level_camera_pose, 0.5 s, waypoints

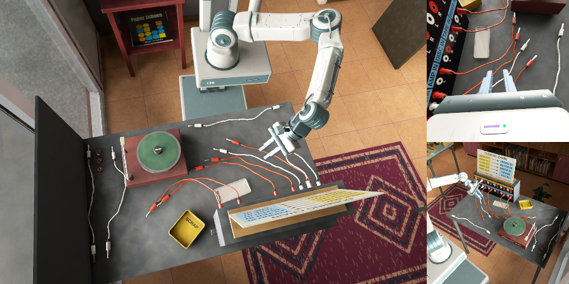R 235 909 333, -51 82 -26, -44 1 90, 23. Camera 1020, 5 93 38, 100 -5 0
R559727333449582474456501590023

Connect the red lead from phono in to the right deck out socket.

R543735346444582508514500599023
